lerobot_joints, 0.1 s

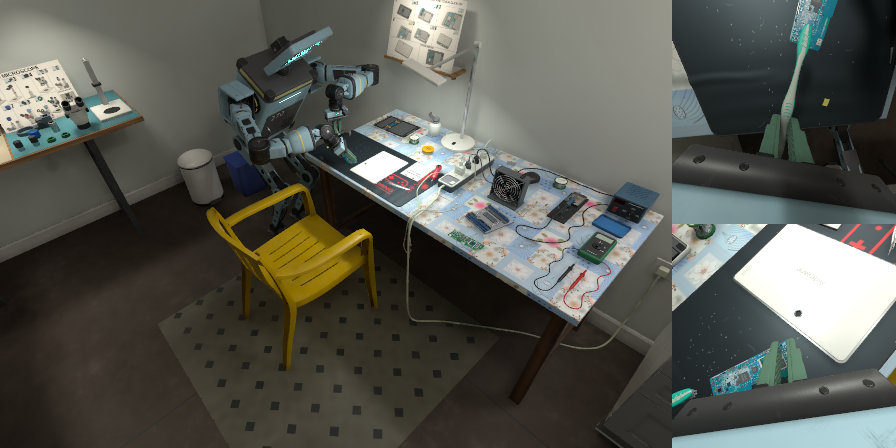R joints 111 30 -85 104 57 -56 -145, 592 -9 27, 45 46 -76, 71 -71 -1, 10. L joints 124 33 -86 126 91 -93 -115, 397 100 67, 1 -1 -100, -47 -88 0, 12. Torso joints 274. Base. Camera 1619 -1244 1035, -52 54 -66, 76 65 -6
{"right_j1.pos": 110.9, "right_j2.pos": 29.7, "right_j3.pos": -84.6, "right_j4.pos": 103.6, "right_j5.pos": 56.5, "right_j6.pos": -56.1, "right_j7.pos": -145.3, "right_grip.pos": 9, "left_j1.pos": 124.4, "left_j2.pos": 33.3, "left_j3.pos": -86.1, "left_j4.pos": 126.0, "left_j5.pos": 91.2, "left_j6.pos": -92.9, "left_j7.pos": -115.3, "left_grip.pos": 11, "t1.pos": 273.7, "forward.pos": 0.0, "left.pos": 0.0, "turn_left.pos": 0.0}

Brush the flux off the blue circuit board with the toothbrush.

{"right_j1.pos": 110.1, "right_j2.pos": 30.0, "right_j3.pos": -84.8, "right_j4.pos": 103.3, "right_j5.pos": 56.1, "right_j6.pos": -54.8, "right_j7.pos": -146.1, "right_grip.pos": 9, "left_j1.pos": 124.5, "left_j2.pos": 33.3, "left_j3.pos": -86.1, "left_j4.pos": 126.0, "left_j5.pos": 91.2, "left_j6.pos": -92.9, "left_j7.pos": -115.3, "left_grip.pos": 0, "t1.pos": 273.6, "forward.pos": 0.0, "left.pos": 0.2, "turn_left.pos": 0.0}
